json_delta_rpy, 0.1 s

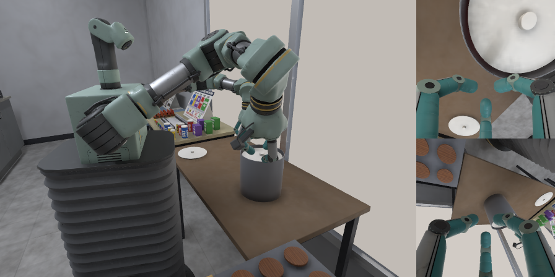R 428 -309 365, 17 47 -87, -14 88 45, 28, tips 0 -22 146, 19 11 147, -19 11 147. L 551 159 212, -1 0 -100, -21 -98 0, 28, tips 0 23 132, 19 -11 132, -19 -11 132. Base. Camera 227 -795 589, 14 93 -34, 99 -16 -3

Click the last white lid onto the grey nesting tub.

{"right": {"position": {"x": 0.1, "y": 0.7, "z": 0.2}, "rotation": {"roll": -0.1, "pitch": 0.0, "yaw": 0.0}}, "left": {"position": {"x": 0.3, "y": 0.6, "z": -0.5}}, "base": {"forward": 0.9, "left": -10.6, "turn_left": 1.8}}
